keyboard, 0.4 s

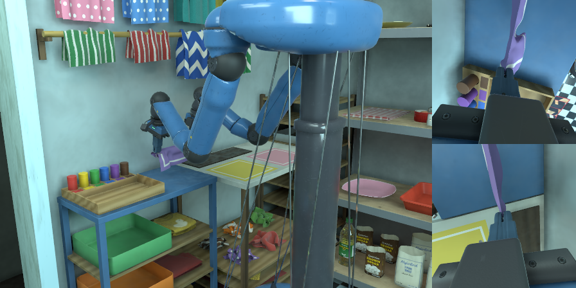R -121 443 1843, -25 96 11, -71 -25 66, 2. L -257 443 1697, -13 96 24, 71 26 -66, 2. Base. Camera 1323, 0 24 97, 100 1 0

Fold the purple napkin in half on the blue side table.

R> a4 w7 x2 L> a8 w2
